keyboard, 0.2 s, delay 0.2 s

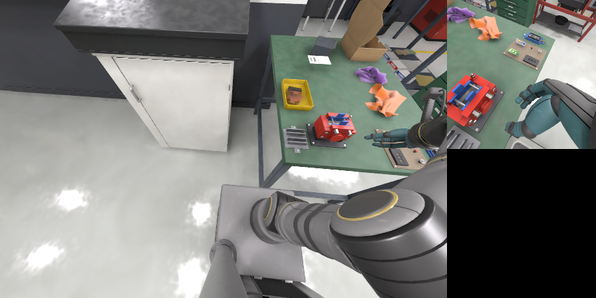R 463 386 248, -37 81 46, 89 45 -8, 34, tips 12 16 104, 20 63 105, 5 63 105. Base. Camera 563, 0 87 49, 100 0 0

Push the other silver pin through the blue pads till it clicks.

esc
